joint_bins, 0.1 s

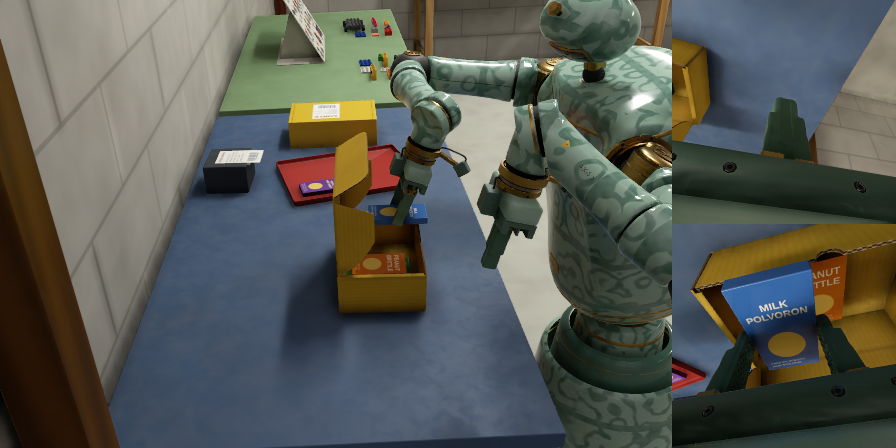R joints 111 18 -89 116 114 -116 138, 481 -23 120, 34 -2 -94, 4 100 -1, 60. L joints 129 81 -80 142 148 -124 106, 376 310 212, 26 0 -97, 0 100 0, 0. Torso joints 188. Base. Camera 600 1154 768, 0 -87 -50, -100 2 -5

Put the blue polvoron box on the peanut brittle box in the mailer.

120 120 131 114 122 126 122 136 129 128 128 128 129 127 128 0 127 128 128 128
